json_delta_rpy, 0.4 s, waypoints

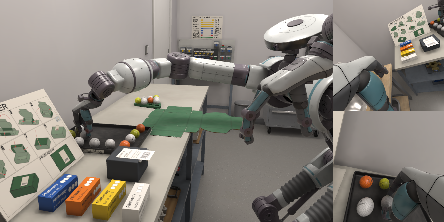R 1003 -183 49, 0 1 -100, 62 -78 0, 19, tips 22 30 153, 23 85 155, 9 53 90. L 518 521 277, 0 0 -100, -100 0 0, 119, tips 21 14 152, 30 -130 154, 6 -130 154. Base. Camera 862 1070 494, -17 -95 -28, -98 18 1

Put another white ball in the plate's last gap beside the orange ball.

{"right": {"position": {"x": -35.0, "y": -52.1, "z": 37.2}, "rotation": {"roll": -0.2, "pitch": -0.1, "yaw": 3.5}, "grip": 0.04, "thumb": {"thumb_x": 1.0, "thumb_y": 11.2, "thumb_z": -2.0}, "index": {"index_x": 2.0, "index_y": -11.0, "index_z": -2.0}, "middle": {"middle_x": 0.0, "middle_y": 0.3, "middle_z": -6.2}}, "left": {"position": {"x": -0.5, "y": 0.1, "z": 0.3}}, "base": {"forward": -0.1, "left": -0.1, "turn_left": 0.0}}
